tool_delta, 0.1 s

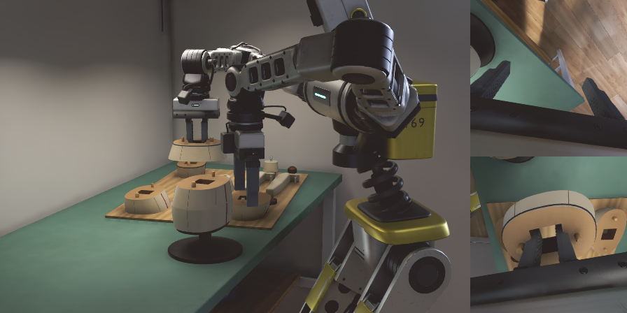R -96 320 1667, 0 100 0, -100 0 6, 22. L 19 325 1239, 0 100 0, 18 0 -98, 110. Base. Camera 524, 0 20 98, 100 0 0

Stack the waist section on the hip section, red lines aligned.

R529495491500500535506 L500500500 B500500500
